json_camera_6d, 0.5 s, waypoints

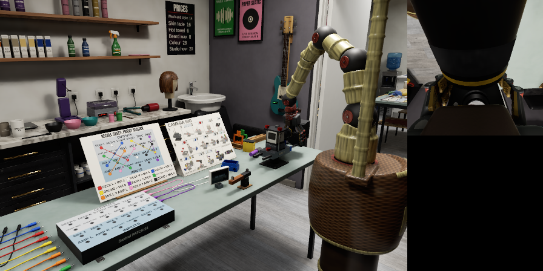R 562 27 1848, 26 84 48, -70 -18 69, 93. Base. Camera 629, -1 -96 -27
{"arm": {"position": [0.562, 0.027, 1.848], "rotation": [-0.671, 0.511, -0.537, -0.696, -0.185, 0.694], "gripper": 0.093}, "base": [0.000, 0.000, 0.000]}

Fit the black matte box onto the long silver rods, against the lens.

{"arm": {"position": [0.552, 0.029, 1.840], "rotation": [-0.674, 0.509, -0.535, -0.696, -0.193, 0.692], "gripper": 0.082}, "base": [0.000, -0.001, 0.000]}
